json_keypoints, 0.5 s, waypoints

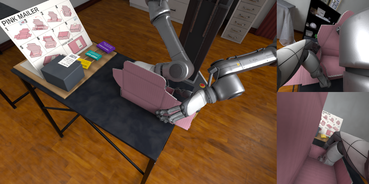R 657 -97 773, 25 -40 -88, -9 -92 39, 5, tips 15 31 134, 19 52 134, 8 53 134, -11 47 60. L 650 81 777, -1 -86 -52, -100 -3 7, 104, tips 8 17 129, 25 -119 131, 6 -119 131, -11 -120 127. Base. Camera 1059 161 1308, -57 -28 -78, -52 85 7
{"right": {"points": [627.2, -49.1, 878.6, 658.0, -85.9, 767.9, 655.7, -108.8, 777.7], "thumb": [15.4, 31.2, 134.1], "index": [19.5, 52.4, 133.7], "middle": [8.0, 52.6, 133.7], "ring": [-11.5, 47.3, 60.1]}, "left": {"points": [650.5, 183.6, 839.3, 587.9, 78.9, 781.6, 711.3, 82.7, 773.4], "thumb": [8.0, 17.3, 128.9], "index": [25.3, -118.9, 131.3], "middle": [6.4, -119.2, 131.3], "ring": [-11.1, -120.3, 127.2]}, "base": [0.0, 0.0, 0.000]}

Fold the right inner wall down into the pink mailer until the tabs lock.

{"right": {"points": [610.9, -52.3, 854.0, 649.8, -95.2, 748.4, 647.0, -113.6, 756.8], "thumb": [19.1, 66.7, 120.2], "index": [20.9, 40.0, 127.6], "middle": [5.5, 41.3, 126.9], "ring": [-10.6, 46.9, 60.2]}, "left": {"points": [648.8, 184.4, 839.5, 586.1, 79.7, 781.7, 709.5, 83.4, 773.7], "thumb": [8.2, 17.3, 128.9], "index": [25.3, -116.7, 131.4], "middle": [6.4, -120.2, 131.3], "ring": [-11.0, -120.4, 127.1]}, "base": [0.1, 0.2, 0.001]}
